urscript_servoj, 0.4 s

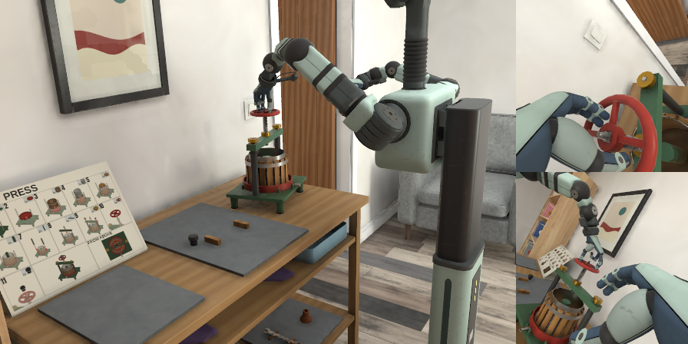R joints 146 92 54 105 40 -51 -82, 427 -296 352, 6 67 -74, 60 57 56, 60, tips 13 3 105, 20 76 105, 5 76 105, -8 34 55. L joints 132 7 60 72 49 -22 -41, 595 -6 344, 0 2 -100, -89 46 1, 46, tips 13 -10 104, 20 -68 105, 6 -68 106, -8 -34 55. Torso joints 821. Base. Camera -401 1368 643, 58 -76 -30, -80 -59 -5
servoj([2.5455, 1.6097, 0.9479, 1.8315, 0.6936, -0.8947, -1.4253]) # right
rq_move(64) # right
set_thumb([0.013, 0.003, 0.105]) # right
set_index([0.020, 0.076, 0.105]) # right
set_middle([0.005, 0.076, 0.105]) # right
set_ring([-0.008, 0.034, 0.055]) # right
servoj([2.3071, 0.1155, 1.0462, 1.2568, 0.8583, -0.3858, -0.7138]) # left
rq_move(110) # left
set_thumb([0.013, -0.010, 0.104]) # left
set_index([0.020, -0.068, 0.105]) # left
set_middle([0.006, -0.068, 0.106]) # left
set_ring([-0.008, -0.034, 0.055]) # left
set_torso([0.821])
set_base([0.000, 0.000, 0.0000])

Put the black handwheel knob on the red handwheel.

servoj([2.5465, 1.6114, 0.9491, 1.8334, 0.6958, -0.8940, -1.4254]) # right
rq_move(63) # right
servoj([2.3466, 0.1217, 1.0353, 1.2164, 0.8639, -0.4627, -0.7627]) # left
rq_move(113) # left
set_thumb([0.013, -0.011, 0.104]) # left
set_base([0.000, 0.000, 0.0001])
